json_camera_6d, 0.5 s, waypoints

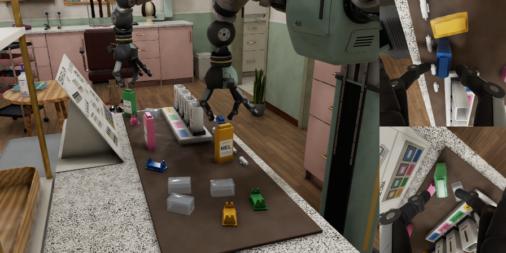R -236 -170 1325, 2 93 36, 58 -31 75, 38, tips 0 -29 144, 23 100 132, 0 27 147, -23 103 129. L 92 -34 1016, 3 93 37, -99 8 -10, 38, tips 0 29 145, 23 -98 133, 0 -26 147, -23 -101 130. Base. Camera 1231, -3 -93 -37
{"right": {"position": [-0.236, -0.170, 1.325], "rotation": [-0.813, -0.196, 0.547, 0.581, -0.308, 0.753], "gripper": 0.038, "thumb": [0.000, -0.029, 0.144], "index": [0.023, 0.100, 0.132], "middle": [0.000, 0.027, 0.147], "ring": [-0.023, 0.103, 0.129]}, "left": {"position": [0.092, -0.034, 1.016], "rotation": [0.123, 0.359, -0.925, -0.992, 0.076, -0.103], "gripper": 0.038, "thumb": [0.000, 0.029, 0.145], "index": [0.023, -0.098, 0.133], "middle": [0.000, -0.026, 0.147], "ring": [-0.023, -0.101, 0.130]}, "base": [0.000, 0.000, 0.000]}

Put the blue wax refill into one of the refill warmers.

{"right": {"position": [-0.236, -0.170, 1.325], "rotation": [-0.814, -0.196, 0.547, 0.581, -0.309, 0.753], "gripper": 0.038, "thumb": [0.000, -0.029, 0.144], "index": [0.023, 0.104, 0.128], "middle": [0.000, 0.028, 0.146], "ring": [-0.023, 0.103, 0.129]}, "left": {"position": [0.092, -0.022, 1.021], "rotation": [0.124, 0.360, -0.925, -0.992, 0.075, -0.104], "gripper": 0.006, "thumb": [0.000, 0.015, 0.145], "index": [0.023, -0.103, 0.129], "middle": [0.000, -0.014, 0.147], "ring": [-0.023, -0.103, 0.129]}, "base": [0.000, 0.000, 0.000]}
